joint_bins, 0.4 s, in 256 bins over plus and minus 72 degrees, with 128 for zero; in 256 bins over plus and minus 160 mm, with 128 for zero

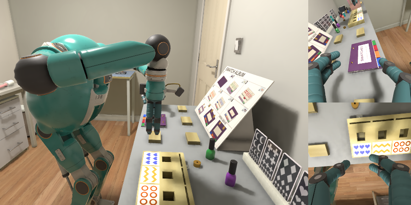R joints 78 77 -39 98 -90 104 -61, 502 -341 142, -1 0 -100, 17 -99 0, 40, tips 0 -29 145, 12 28 146, -12 28 146. L joints 36 78 -32 134 -89 24 -139, 399 99 92, 30 -85 -44, -92 -15 -36, 83, tips 0 51 146, 12 -49 147, -12 -49 147. Torso joints 420. Base. Camera 615 -853 388, -21 93 -31, 97 23 3

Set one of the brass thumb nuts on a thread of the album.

128 128 128 128 128 128 128 81 128 128 128 128 128 128 128 128 128 128 128 128 128 128 128 128 167 128 128 128 128 128 128 128 128 128 128 134 86 139
